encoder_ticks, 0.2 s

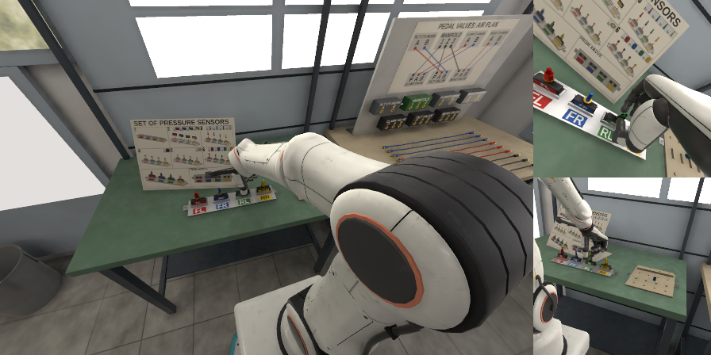R joints -9 -7 130 -30 26 27, 553 69 917, 0 0 -100, 100 -9 0, 6, tips 25 47 155, 25 87 157, 9 62 105, -14 57 93, -30 55 84. Torso joints 422. Base. Camera 19 132 1492, 68 -21 -70, -30 -95 0
1940,1972,3522,1706,2349,2355,6,25,47,155,25,87,157,9,62,105,-14,57,93,-30,55,84,422,0,0,2048

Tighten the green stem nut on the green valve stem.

1977,1972,3522,1915,2316,2080,6,25,47,155,25,87,156,9,62,105,-14,57,94,-30,55,84,422,0,0,2048
